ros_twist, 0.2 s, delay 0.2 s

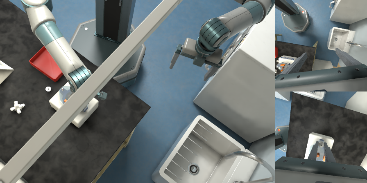R 707 131 132, 0 -1 -100, 98 -22 0, 24. L 504 488 335, 0 0 -100, 0 100 0, 128. Camera 1070 331 1282, -40 0 -92, -30 94 13

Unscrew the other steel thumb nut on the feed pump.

right_twist: {linear: {x: 0.000, y: 0.000, z: 0.000}, angular: {x: 0.01, y: 0.00, z: 2.08}}
right_gripper: {position: 0.014}
left_twist: {linear: {x: 0.000, y: 0.000, z: 0.000}, angular: {x: 0.00, y: 0.00, z: 0.00}}
left_gripper: {position: 0.128}
